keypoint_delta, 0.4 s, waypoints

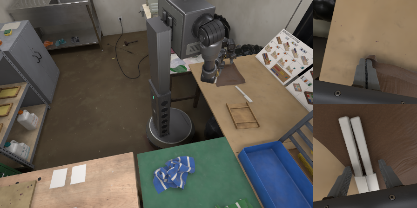R 491 1002 1155, 4 100 -7, 94 -6 -34, 57. L 677 1004 1318, 34 94 7, 18 0 -98, 1. Base. Camera 1864, -3 77 63, 100 4 0

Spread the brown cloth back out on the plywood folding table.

R500505499501499501501499501 L500500500500500504501500495 B500500500
